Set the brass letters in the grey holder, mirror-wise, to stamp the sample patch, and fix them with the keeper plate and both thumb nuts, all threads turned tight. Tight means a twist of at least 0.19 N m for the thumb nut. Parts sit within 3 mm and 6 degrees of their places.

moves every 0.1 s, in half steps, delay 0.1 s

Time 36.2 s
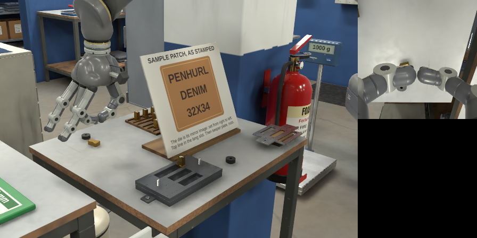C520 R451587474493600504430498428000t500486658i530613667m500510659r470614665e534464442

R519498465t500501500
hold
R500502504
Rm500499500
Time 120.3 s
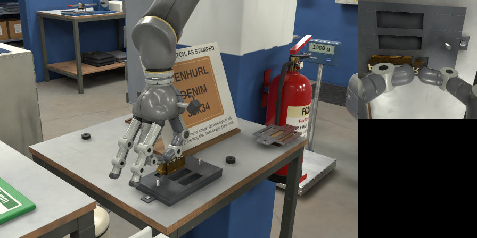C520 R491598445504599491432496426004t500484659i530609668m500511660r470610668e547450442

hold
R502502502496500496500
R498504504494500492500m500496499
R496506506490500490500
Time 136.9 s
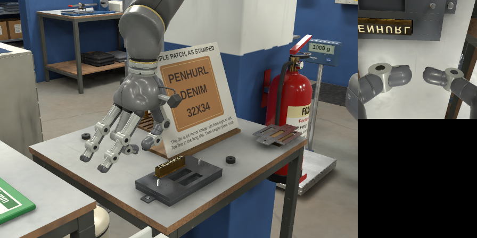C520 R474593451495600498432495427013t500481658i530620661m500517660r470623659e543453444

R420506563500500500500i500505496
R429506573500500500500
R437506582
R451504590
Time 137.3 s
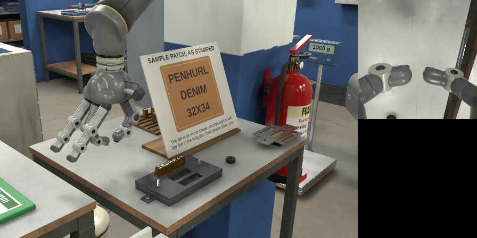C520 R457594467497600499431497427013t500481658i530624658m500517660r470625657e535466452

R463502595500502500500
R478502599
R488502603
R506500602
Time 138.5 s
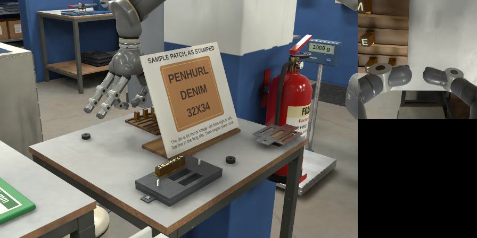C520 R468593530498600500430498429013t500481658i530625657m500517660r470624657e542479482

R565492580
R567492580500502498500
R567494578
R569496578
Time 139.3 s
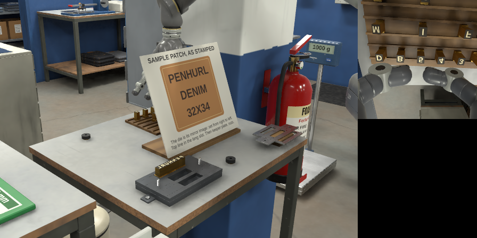C520 R497592565499600499429499430013t500481658i530625657m500517660r470624657e557482498

R533528537
R521530523
R512526514
R506514504
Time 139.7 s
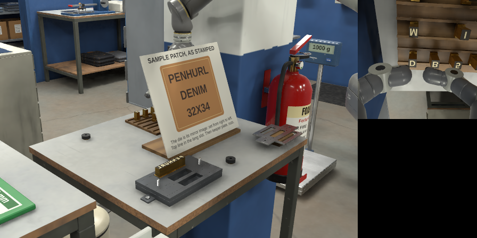C520 R504598572500600500429500430013t500481658i530625657m500517660r470624657e558486501

hold
hold
hold
R498506500
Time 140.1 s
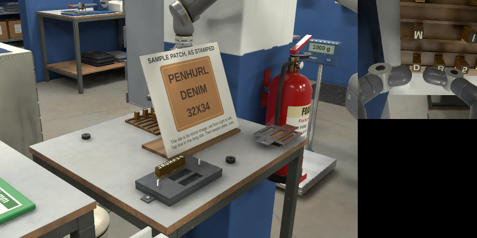C520 R504599572500600500429500430013t500481658i530625657m500517660r470624657e558486502

R498512500500502500500
R498514500
R500510500
hold
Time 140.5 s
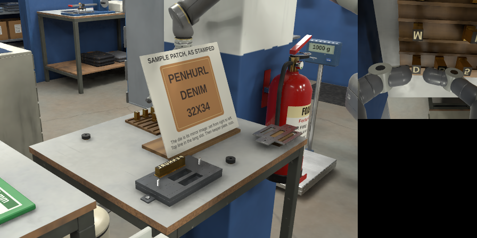C520 R504601572500600500428500431013t500481658i530625657m500517660r470624657e558488502

R500502500
hold
hold
Rt500504500m500496501
Rt500505500
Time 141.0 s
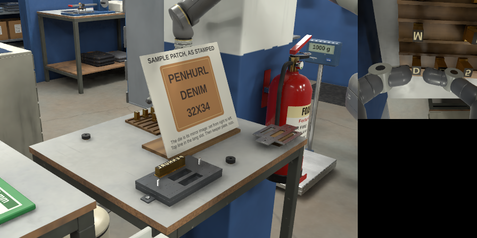C520 R504601572500600500428500431012t500481658i530625657m500517660r470624657e558488502

Rm500496500
R500500500t500504500m500495500
Rt500499500m500499500
Rt500501498i500498502m500497498r500499501
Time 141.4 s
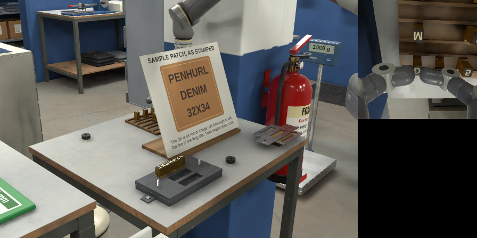C520 R504601572500600500428500431004t500485659i530625657m500513661r470624657e558488502

R500500498t500501498i500495504r500496503
Rt500503499i500494505m500497499r500495505
Ri500495504r500495504
Ri500493505r500493505
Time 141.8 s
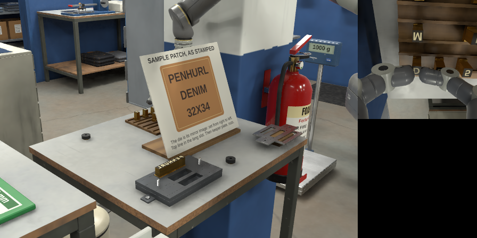C520 R504601572500600500428500431005t500484658i530620661m500512660r470620661e558488502

hold
Ri500494504m500496498r500494504
R500498500
R500496500
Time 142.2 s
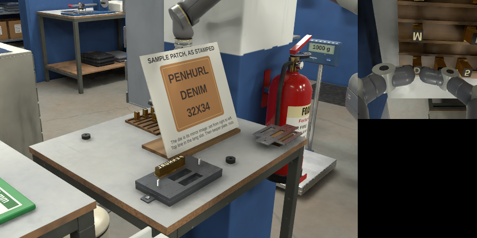C520 R504601572500600500428500431004t500485658i530613666m500512661r470613666e558488502

R500494500
R500488500
R500480498
R494470490
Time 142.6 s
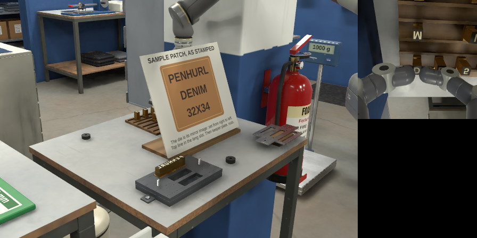C520 R504599572500600500428500431004t500485658i530612667m500512661r470612667e558486501

R485464485
R483460485
R490462488e493480484
R496476496e496488488
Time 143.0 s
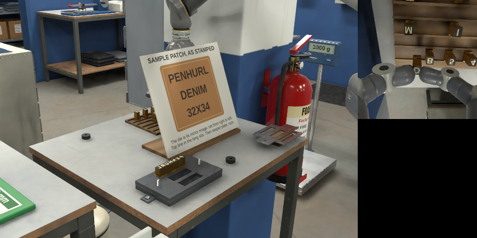C520 R501591569500600500428500431004t500485658i530612667m500512661r470612667e557481498

R500494498
R500500500
hold
hold
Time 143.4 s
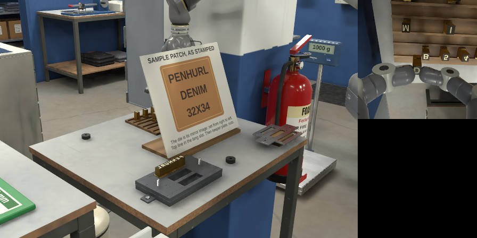C520 R501589569500600500428500431004t500485658i530612667m500512661r470612667e557481498

hold
R490488490t500502498i500498501r500498501
R477476477i500497502r500497502
R459480459r500497502
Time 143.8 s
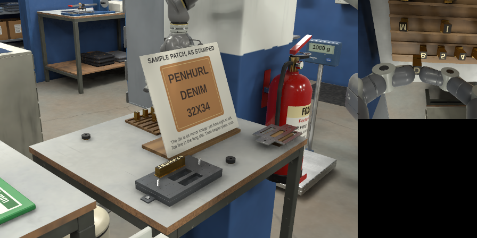C520 R498587567500600500428500431005t500485658i530610668m500512661r470610668e556479496

R444492446502498502500i500498502
R432500434
R427502427
R425504425502500502500
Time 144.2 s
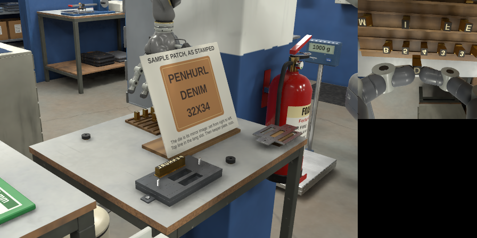C520 R484586553499600501429500430005t500485658i530608669m500512661r470608669e550477489

R425504425
R429502422502498502500
R429504420
R431504418502498504500
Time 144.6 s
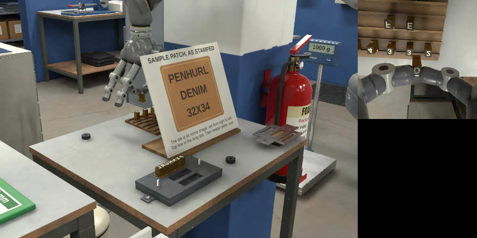C520 R467587536498600503429500429005t500485658i530608670m500512661r470608669e542478480

R435504416
R441504412
R445502410500498502500
R451502406502498504500
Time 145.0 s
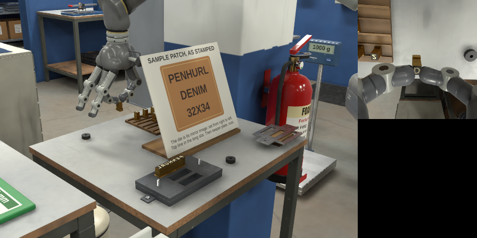C520 R453588516496600503430500429005t500485658i530608670m500512661r470608669e535478471

R459500403
R470498399
R482500397502498502500
R496498396
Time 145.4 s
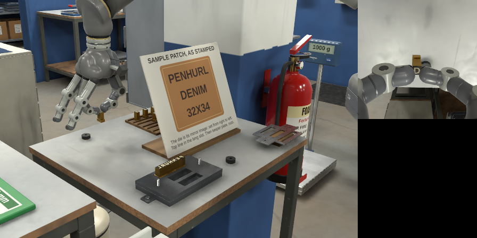C520 R446588494495600505430500428005t500485658i530608670m500512661r470608669e532474459

R510496396500500502500
R526496399500500502500
R543494402500498502500
R557492412502498502500
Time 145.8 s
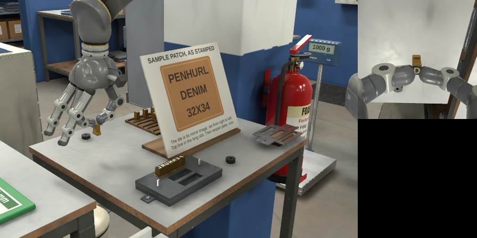C520 R451588471493600506431499428005t500485658i530608670m500512661r470608669e536463448

R569492419
R580492431500500500500
R588490443500500500500
R595490457500498500500
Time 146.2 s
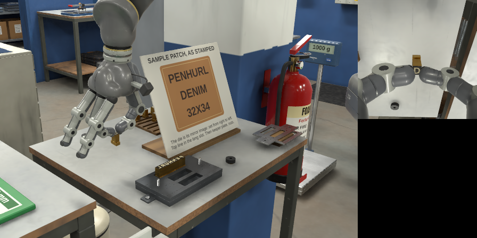C520 R469586455491599507431499428005t500485658i530608670m500512661r470608669e546450439

R599492466502498500500
R603494474502500500500
R601498478500500500500
R594508487500498500500
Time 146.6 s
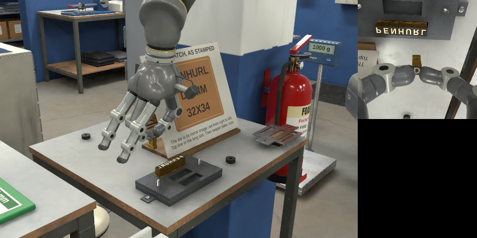C520 R491585449489599508432499427005t500485658i530608670m500512661r470608669e560439435

R582522493
R556536496
R530546499
R514546502
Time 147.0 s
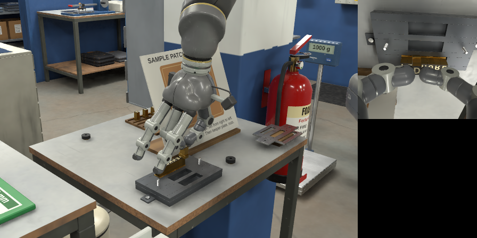C520 R504592448489599509432499426005t500485658i530608670m500512661r470608669e561438434

R506534502
R502516502t500502499m500495497r500499501
R500504500
hold
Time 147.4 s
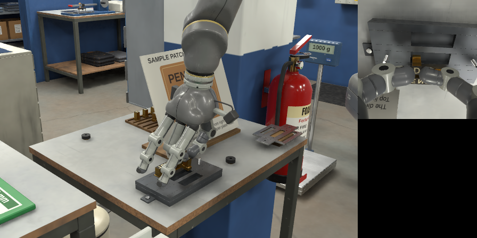C520 R505597448490599508432499426005t500484658i530608670m500512660r470608670e557441434

R500500500502500500500
hold
hold
hold
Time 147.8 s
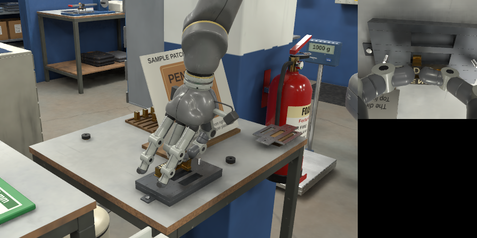C520 R505597448490599509432500426005t500484658i530608670m500512660r470607670e557441433

R502502502
R504506502502500500500
R504508502
R500506500
R500502500
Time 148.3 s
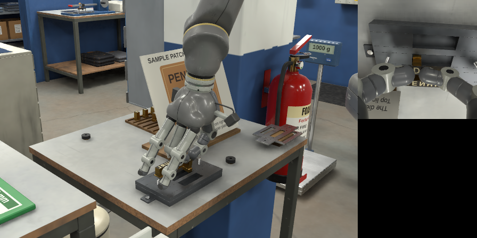C520 R505598448490599510432501426005t500484658i530608670m500512660r470607670e556441433

R502500498
R502504500498500496500
R498506504494500492500
R496508506490502488500
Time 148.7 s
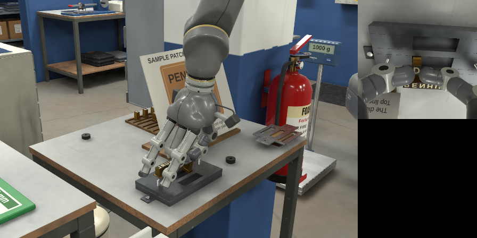C520 R506599448492599509432501426005t500484658i530608670m500512660r470607670e555442435

R496506506490502488500
R498502504492500492500
hold
R500500500
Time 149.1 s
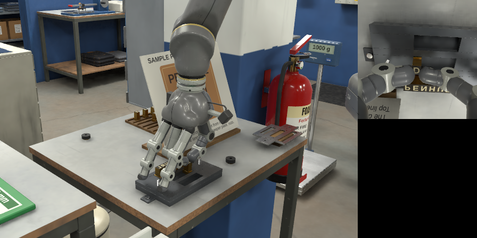C520 R505600449499600503432501427005t500484658i530608670m500512660r470607670e553444441

hold
Rt500502499m500497498
Rt500501500m500499500
R500500500t500499500m500501500
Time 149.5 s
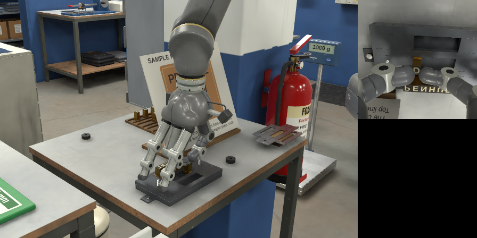C520 R505600449499600502432501427005t500484659i530608670m500512660r470607670e553444441

Rt500498500m500502500
Rt500496500m500504500
hold
Ri500508494m500503500r500508494
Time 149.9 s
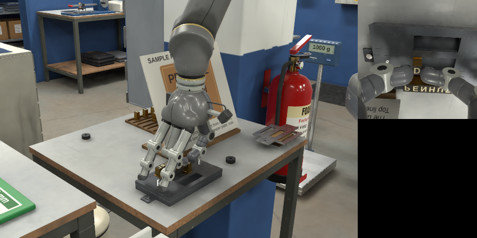C520 R505600449498600502432501427011t500481659i530608670m500515660r470607670e553444441

Ri500512491r500513491
Rt500500499i500513490r500513490
R500498500i500509493r500509493
R498492500i500505496r500505496
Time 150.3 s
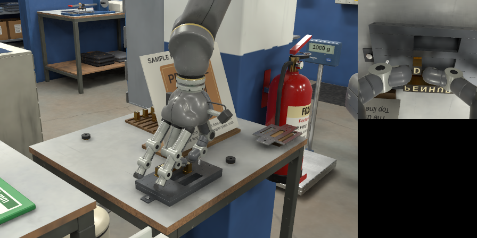C520 R505600449498600502432501427013t500481658i530622660m500517660r470621660e553444441

R494476500i500503498r500503497
R484462501r500501499
R456466502r500501499
R426480501i500501499r500503497
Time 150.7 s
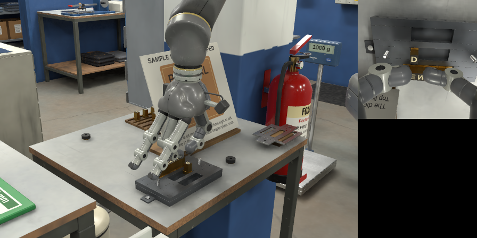C520 R500593449498600502432500427013t500481658i530623658m500517660r470621660e556442441

R404494503r500504496
R394500510500502500500e448542500
R397504522r500505496e446548506
R399504530r500503497e448552514
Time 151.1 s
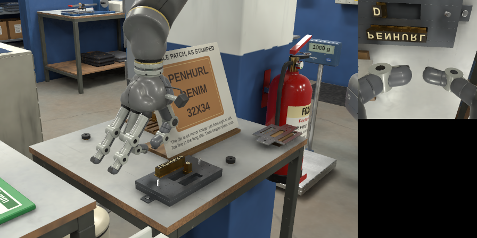C520 R478593452499600502431501427013t500481658i530623658m500517660r470622659e545451442

R406504547498502500500e453554524
R414504561e459556531
R427504577
R441504588
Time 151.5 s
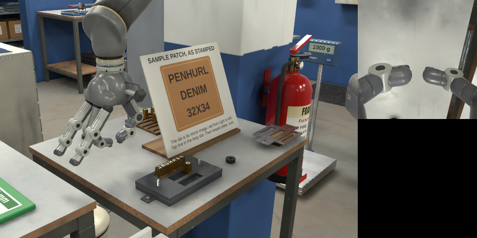C520 R459594465500600501431501428013t500481658i530623658m500517660r470624657e535464449

R453502598500502502500
R464504601
R478504605
R494502606
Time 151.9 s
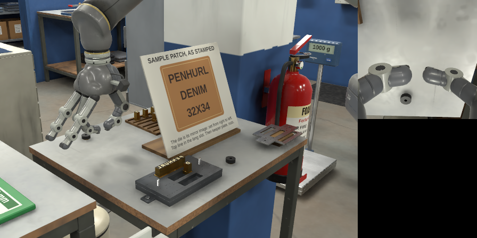C520 R451595487500600501430501428013t500481658i530623658m500517660r470624657e532475459

R512498606500502502500
R528496601
R543492595500502500500
R557490588
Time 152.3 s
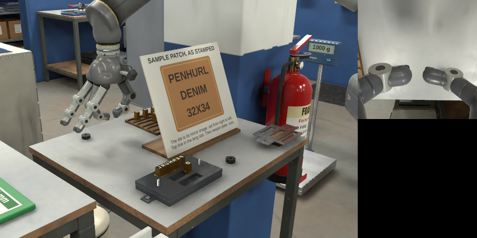C520 R456594510500600501429500429013t500481658i530623658m500517660r470624657e535479470

R567490584
R571488578
R572492567498502500500
R568498558
